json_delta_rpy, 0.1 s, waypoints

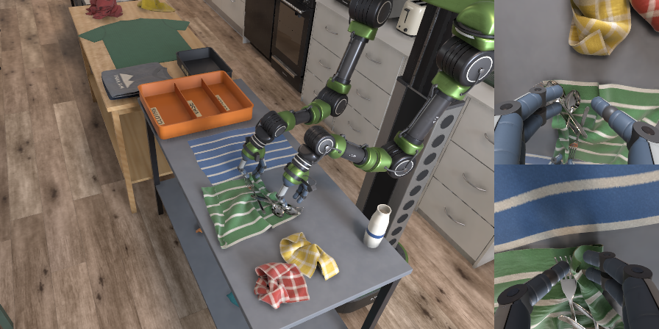R 594 -90 35, 0 0 -100, -100 8 0, 17, tips 0 -17 145, 12 16 147, -12 18 147. L 578 168 133, 0 0 -100, 99 11 0, 34, tips 0 26 146, 12 -25 147, -12 -25 147. Base. Camera 1150 924 1083, -35 -67 -65, -90 42 5

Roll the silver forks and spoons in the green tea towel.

{"right": {"position": {"x": -5.5, "y": 0.3, "z": -2.2}, "grip": 0.07, "thumb": {"thumb_x": 0.0, "thumb_y": 5.6, "thumb_z": -0.9}, "index": {"index_x": 0.0, "index_y": -5.2, "index_z": -0.9}, "middle": {"middle_x": 0.0, "middle_y": -5.3, "middle_z": -1.1}}, "left": {"position": {"x": -0.3, "y": -0.1, "z": 0.2}, "rotation": {"roll": 0.0, "pitch": -0.3, "yaw": 0.0}, "thumb": {"thumb_x": 0.0, "thumb_y": 0.1, "thumb_z": 0.0}, "index": {"index_x": 0.0, "index_y": -0.6, "index_z": -0.1}, "middle": {"middle_x": 0.0, "middle_y": -0.1, "middle_z": -0.1}}, "base": {"forward": 0.0, "left": -0.1, "turn_left": 0.0}}
